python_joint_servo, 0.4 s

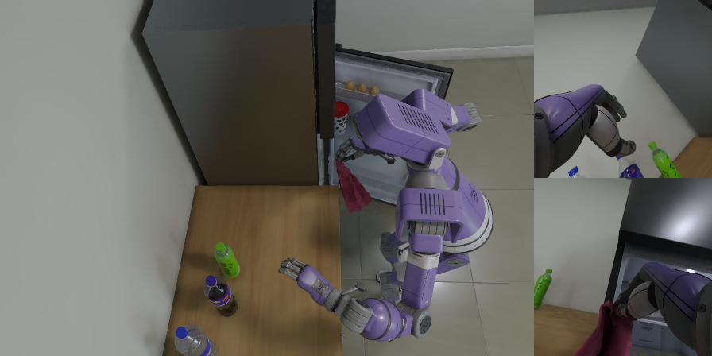R joints -35 34 5 132 35 24 10, 320 -209 977, 79 42 -45, 54 -14 83, 0, tips 15 39 125, 21 51 126, 9 53 127, -13 47 122. L joints 19 41 49 120 99 -62 -29, 428 372 1211, 72 -38 -58, -51 27 -82, 45, tips 15 -17 124, 21 -77 125, 4 -77 125, -12 -78 122. Torso joints 476. Camera 285 829 2410, 18 -53 -83, -98 -15 -12
right.servo_j([-0.607, 0.590, 0.093, 2.309, 0.605, 0.415, 0.171])
right.gripper.move(0.000)
right.move_thumb(0.015, 0.039, 0.125)
right.move_index(0.021, 0.051, 0.126)
right.move_middle(0.009, 0.053, 0.127)
right.move_ring(-0.013, 0.047, 0.122)
left.servo_j([0.330, 0.714, 0.857, 2.090, 1.724, -1.087, -0.508])
left.gripper.move(0.045)
left.move_thumb(0.015, -0.017, 0.124)
left.move_index(0.021, -0.077, 0.125)
left.move_middle(0.004, -0.077, 0.125)
left.move_ring(-0.012, -0.078, 0.122)
torso.move(0.476)

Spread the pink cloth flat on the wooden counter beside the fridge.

right.servo_j([-0.620, 0.614, 0.037, 2.294, 0.573, 0.493, 0.189])
right.move_thumb(0.021, 0.084, 0.099)
right.move_index(0.018, 0.024, 0.111)
right.move_middle(0.005, 0.039, 0.118)
left.move_index(0.021, -0.078, 0.126)
